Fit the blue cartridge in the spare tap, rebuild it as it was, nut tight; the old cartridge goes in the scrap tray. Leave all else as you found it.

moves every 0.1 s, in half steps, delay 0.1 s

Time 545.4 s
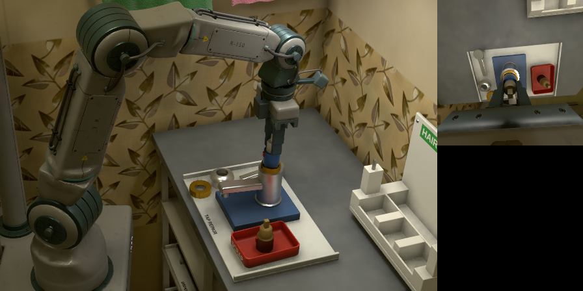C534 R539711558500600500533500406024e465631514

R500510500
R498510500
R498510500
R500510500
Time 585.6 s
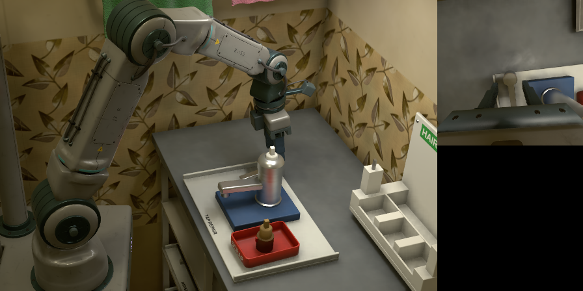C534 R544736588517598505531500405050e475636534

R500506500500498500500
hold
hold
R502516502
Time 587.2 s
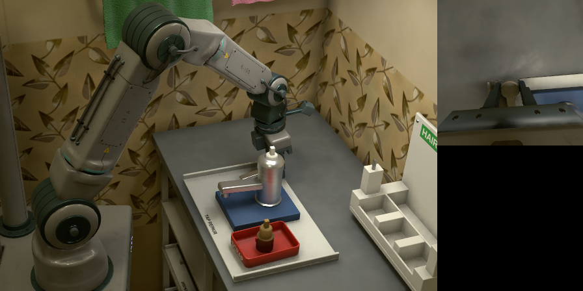C534 R545747588517598506533500406037e481640537

R500476500500500500490
R500450500
R500422498500500502500
R500404498499500506500
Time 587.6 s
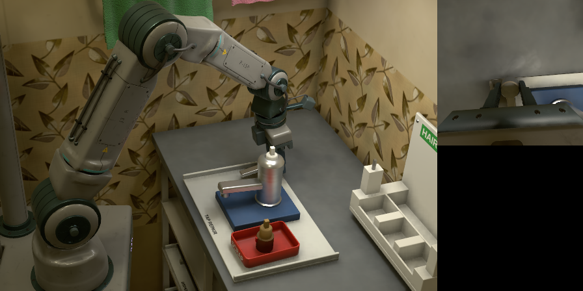C534 R545742588517598506534500406037e479638536

R498396500498500509500
R498396498496500509500
R495400489496500509500
R492410475498500509500
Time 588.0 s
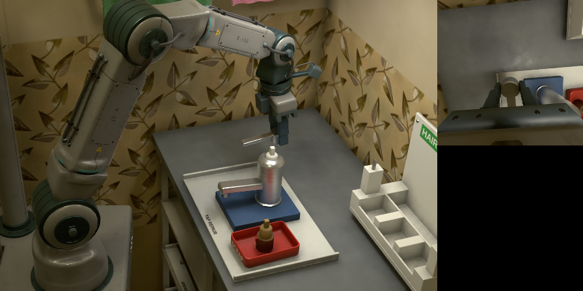C534 R545721588512599504533500406037e473635533

R490430457498500509500
R486450438497500507500
R483470416495500507500
R478486404496500509500
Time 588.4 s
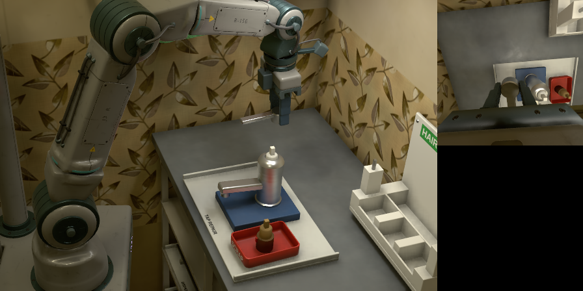C534 R543706581507600503534500406037e468632528

R482498412498500509500
R486504429497500507500
R490514455
R495522477
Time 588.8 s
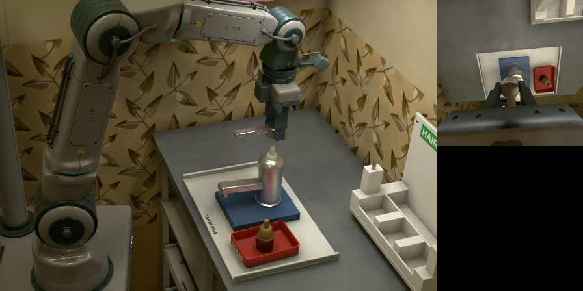C534 R539704561501600500534500406037e461629523

R498516490
hold
hold
hold
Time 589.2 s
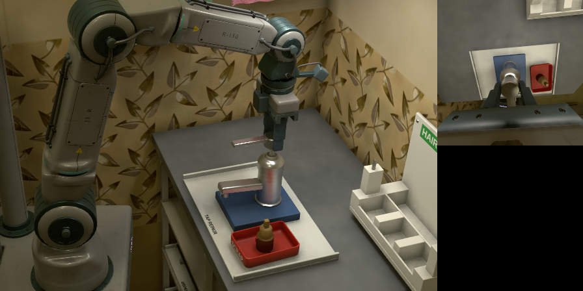C534 R538707558501600500534500406037e460629522

R500506500500500502500
R500512500
R502516500
R500516500
R500516498
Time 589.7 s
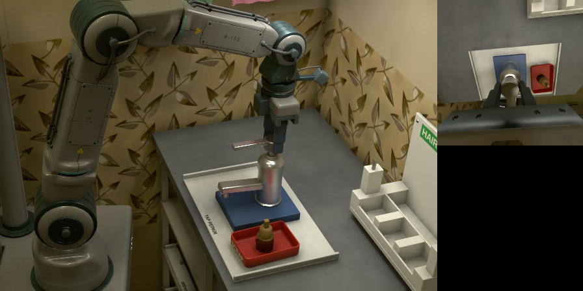C534 R539709558500600500534500406037e461630522

R500516500
R500516500
R500516498
R500520498
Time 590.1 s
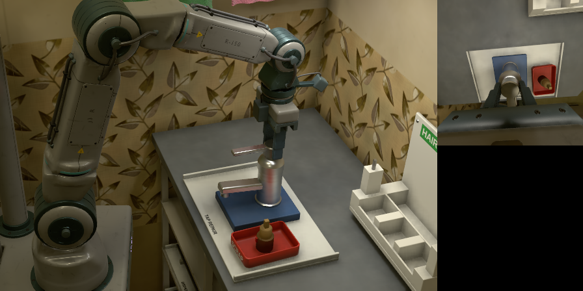C534 R539713558500600500534500406037e462630523

R500526498
R500526500
hold
hold
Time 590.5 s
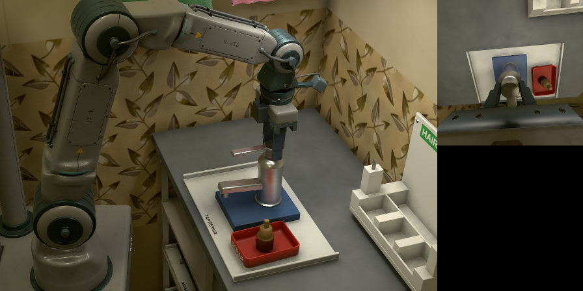C534 R538713558501600500534500406037e462630523

R500516500
R500508500500500502519
hold
R500502500
hold
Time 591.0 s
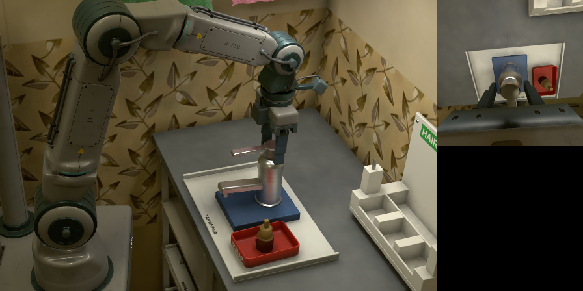C534 R539714558500600500534500406056e462630523

R500494500
R502478500
R500458500500500500534
R498436498
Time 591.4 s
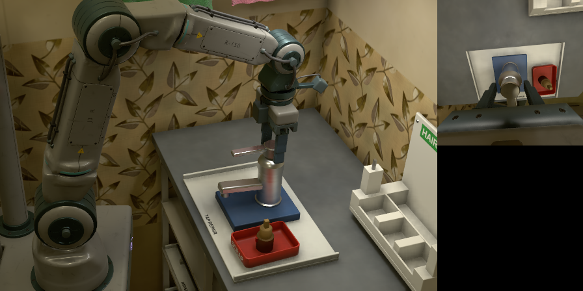C534 R539712558500600500534500406056e462630523

R493424497
R480428492
R464438488
R447450481
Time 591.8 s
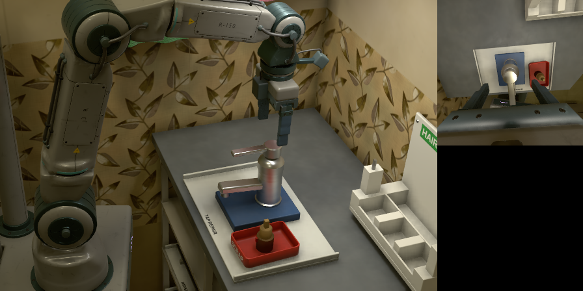C534 R537699557500600500533500406090e457628521

R437462477
R442472480
R458482487
R480492492
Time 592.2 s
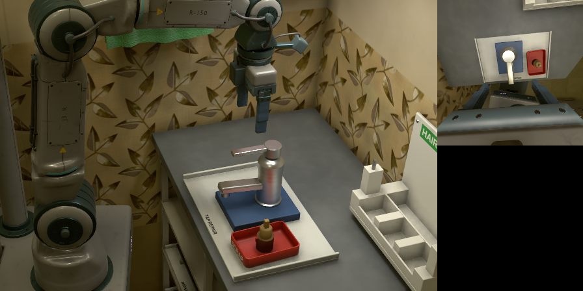C534 R525689553501600500533500406090e443627519

hold
R500500500
hold
hold
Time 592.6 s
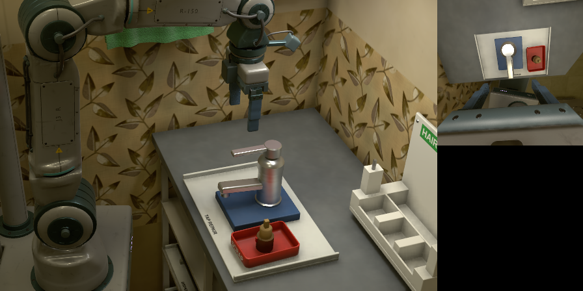C534 R522688552500600500533500406090e441626518

hold
hold
hold
hold
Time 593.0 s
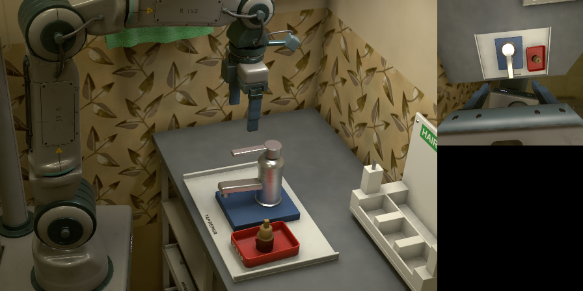C534 R522688552500600500533500406090e441626518

hold
hold
hold
hold
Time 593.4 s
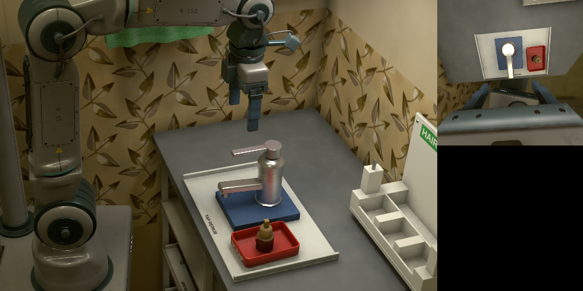C534 R522688552500600500533500406090e441626518

done
